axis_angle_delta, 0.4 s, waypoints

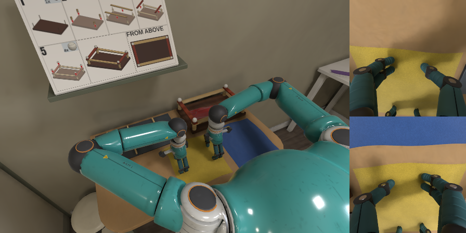R 374 -2 17, -2 -1 -100, -100 -3 2, 55, tips 0 -37 146, 12 36 146, -12 36 147. L 369 168 17, -2 -1 -100, 100 3 -2, 55, tips 0 36 146, 12 -36 146, -12 -36 147. Base. Camera -29 322 719, 68 -24 -69, -36 -93 -3

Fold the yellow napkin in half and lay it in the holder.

right position: 0.0 0.0 -0.3; rotation: -0.19 0.97 0.13 0.2; gripper: 4.6; thumb: 0.0 0.8 0.0; index: 0.0 -0.8 0.0; middle: 0.0 -0.8 0.0
left position: 0.0 0.0 -0.4; rotation: 0.00 0.97 -0.26 0.3; gripper: 4.6; thumb: 0.0 -0.7 0.0; index: 0.0 0.8 0.0; middle: 0.0 0.8 0.0
base: 0.0 0.0 0.0
